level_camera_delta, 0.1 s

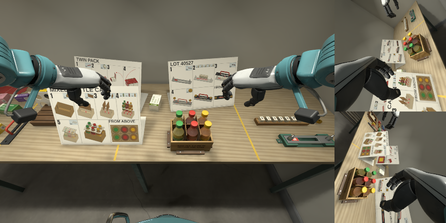R 212 280 306, 16 94 30, -79 -6 61, 42, tips 15 18 124, 23 75 125, 7 75 125. L -217 279 306, -16 94 30, -79 6 -61, 42, tips 15 -18 125, 24 -75 125, 6 -75 125. Base. Head 0 48. Camera 649, 0 74 67, 100 0 0

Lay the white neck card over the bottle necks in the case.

R500500500500500500501t500500500i500500500m500500500 L500500500500500500499t500500500i500500500m500499500 B500502500 E500500
